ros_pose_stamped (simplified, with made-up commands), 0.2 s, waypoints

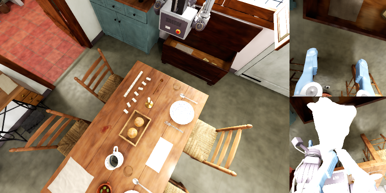R 347 -165 1089, -24 1 -97, -1 -100 0, 1. L 252 -44 875, 0 0 -100, 0 -100 0, 72. Base. Camera -1059 -345 1927, 27 22 -94, 53 -85 -5
right_pose: {position: {x: 0.3466, y: -0.1646, z: 1.0893}, orientation: {x: -0.993, y: 0.003, z: 0.121, w: 0.002}}
right_gripper: {position: 0.0015}
left_pose: {position: {x: 0.2521, y: -0.0438, z: 0.8747}, orientation: {x: -1.000, y: 0.000, z: 0.000, w: 0.001}}
left_gripper: {position: 0.0720}
base: {forward: 0.0000, left: 0.0000, turn_left: 0.000}

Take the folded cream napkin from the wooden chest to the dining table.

right_pose: {position: {x: 0.3459, y: -0.1647, z: 1.0895}, orientation: {x: -0.993, y: 0.003, z: 0.122, w: 0.002}}
right_gripper: {position: 0.0000}
left_pose: {position: {x: 0.2510, y: -0.0440, z: 0.8749}, orientation: {x: -1.000, y: 0.000, z: 0.000, w: 0.001}}
base: {forward: -0.0141, left: 0.0037, turn_left: -0.031}
